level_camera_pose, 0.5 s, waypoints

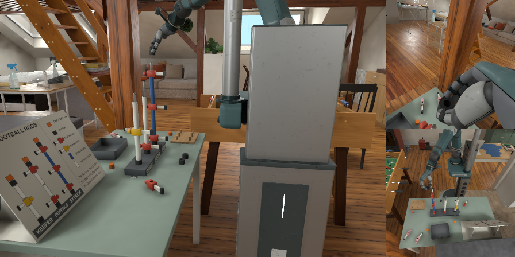R -185 28 1350, -49 86 -13, -28 -1 96, 20, tips 15 30 124, 21 65 125, 4 64 126. Base. Camera 504, 0 28 96, 100 0 0
R454507588451586487472499596020t500500500i500500500m500500500 B500500500

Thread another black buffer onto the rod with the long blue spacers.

R453512582452586484469500595005t500510497i500494498m500495498
